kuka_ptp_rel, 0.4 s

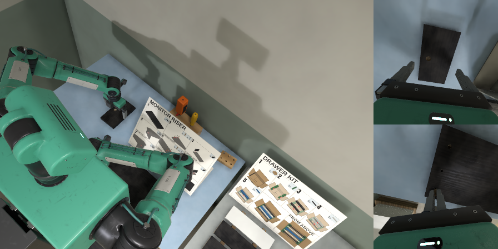R joints 54 -9 -115 94 52 -78 90, 249 160 50, 1 0 -100, 43 -90 1, 6. L joints 53 53 -88 94 64 -64 50, 517 331 56, 0 -1 -100, 5 -100 1, 110. Torso joints 849. Base. Camera 14 -324 1378, 45 22 -86, 63 -77 14

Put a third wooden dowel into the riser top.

R: PTP_REL {A1 -0.60, A2 -0.03, A3 -0.37, A4 -1.05, A5 -0.44, A6 0.66, A7 -0.46}
R: GRIP(0.0)
